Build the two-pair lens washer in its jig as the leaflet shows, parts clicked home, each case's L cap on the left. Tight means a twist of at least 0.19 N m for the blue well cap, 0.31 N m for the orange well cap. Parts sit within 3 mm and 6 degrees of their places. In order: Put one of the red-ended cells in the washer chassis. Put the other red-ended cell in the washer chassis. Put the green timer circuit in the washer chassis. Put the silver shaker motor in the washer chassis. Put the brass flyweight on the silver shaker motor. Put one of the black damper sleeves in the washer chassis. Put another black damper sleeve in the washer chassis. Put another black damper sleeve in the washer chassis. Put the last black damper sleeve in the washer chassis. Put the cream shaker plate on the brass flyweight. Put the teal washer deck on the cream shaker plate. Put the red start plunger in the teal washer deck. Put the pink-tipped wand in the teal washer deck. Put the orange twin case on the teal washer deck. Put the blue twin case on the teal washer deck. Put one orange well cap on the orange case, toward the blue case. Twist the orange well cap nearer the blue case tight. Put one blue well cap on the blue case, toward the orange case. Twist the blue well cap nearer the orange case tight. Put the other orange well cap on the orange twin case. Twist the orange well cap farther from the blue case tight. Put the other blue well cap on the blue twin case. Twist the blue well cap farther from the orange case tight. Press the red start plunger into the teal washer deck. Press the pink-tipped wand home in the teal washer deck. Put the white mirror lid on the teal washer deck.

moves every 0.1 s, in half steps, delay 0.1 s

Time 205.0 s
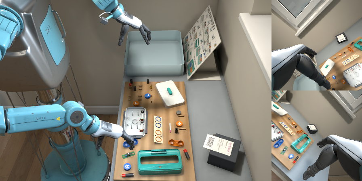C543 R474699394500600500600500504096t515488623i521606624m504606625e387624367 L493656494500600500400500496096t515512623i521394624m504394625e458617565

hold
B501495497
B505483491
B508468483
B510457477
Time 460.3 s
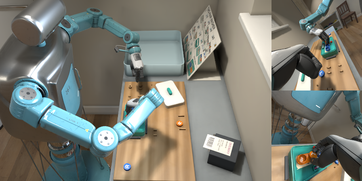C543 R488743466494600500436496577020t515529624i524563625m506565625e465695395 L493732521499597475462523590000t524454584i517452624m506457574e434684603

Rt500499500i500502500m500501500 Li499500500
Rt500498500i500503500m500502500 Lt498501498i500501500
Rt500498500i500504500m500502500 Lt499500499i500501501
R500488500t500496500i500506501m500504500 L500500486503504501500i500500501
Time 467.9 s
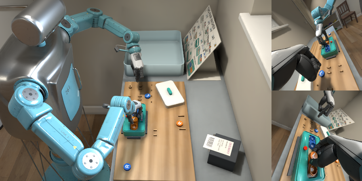C543 R489744466500600500553500585026t515525625i524566626m507567626e452701377 L493732521499597475462522590000t521456580i517452625m506457574e434684603

Rt501516495i499494498m500494497
Rt502526492i498490497m499490496
R500502500t503527490i498488496m499488495
R500506500t503526491
R500508500i498487496m500488495
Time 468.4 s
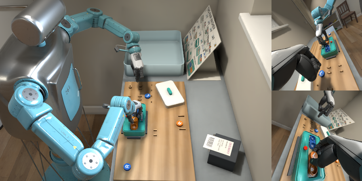C543 R489744466500600500553500585023t515528624i524566625m506566625e452701377 L493732521499597476462522590000t521456580i517452625m506457574e434684603

hold
Rt502526491
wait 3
Rt501513496i499494498m500494498
R502504499t501500500i500499500m500499500
Rt500499500i500501500m500501500
Rt500499500i500502500m500502500
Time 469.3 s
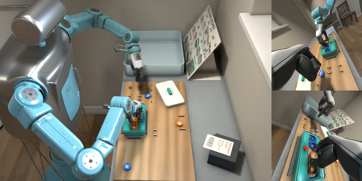C543 R489745466500600500553500585027t515525624i524568625m506567625e452701377 L493732522499597475462522590000t521456580i517452625m506457574e434684603

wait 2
R500504500
R500506500i500499501m500502501
Ri500497501
Ri500496500
Ri500499500
Rt501516496i499493498m500495499
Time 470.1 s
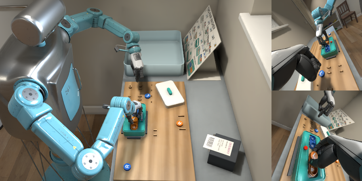C543 R489745466501600500553500585025t515527624i524566625m506566624e451702377 L493732522499597476462522590000t521456580i517452625m506457574e434684603

R502506499t503531489i498485495m499488496
Rt505541481i497479492m499482492
Rt505539482
Rt505539482m499482492
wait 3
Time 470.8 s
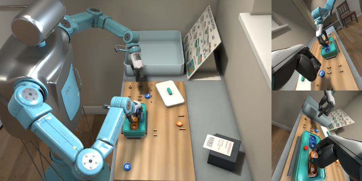C543 R489745466500600500552500585022t515528624i524566625m505565624e452702377 L493732522499597476462522590000t521456580i517452625m506457574e434684603

R502506499500522500500
R502504499500544500500
R502506499500554500500
R504506499500552500500
